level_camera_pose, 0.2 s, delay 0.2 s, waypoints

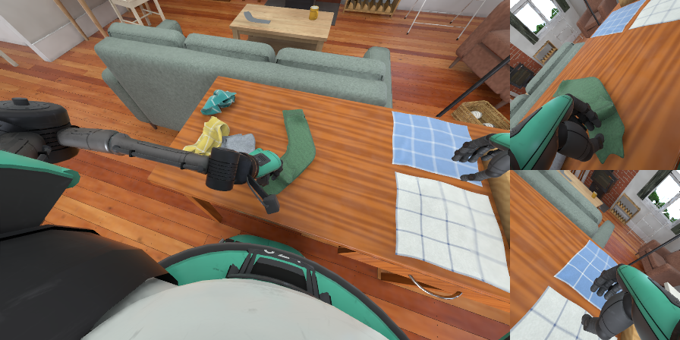R 501 381 202, 0 100 1, 26 -1 97, 40, tips 15 19 124, 21 74 125, 4 74 125, -12 75 121, -28 77 109. L 25 452 208, 3 100 1, -71 3 -70, 12, tips 16 -37 122, 21 -62 124, 4 -65 125, -13 -67 121, -27 -69 109. Base. Head 15 55. Camera 1277, -3 88 47, 100 3 0
R625595301500600501526499597040t500500500i500500500m500500500r500500500l500500500 L506613302503600501429503430012t500500500i500500500m500500500r500500500l500500500 B500500500 E500500

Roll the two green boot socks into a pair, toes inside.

R625595301500600501526499597039 L506619301500600499429499430024t499510501i500495501m500498500 E499500
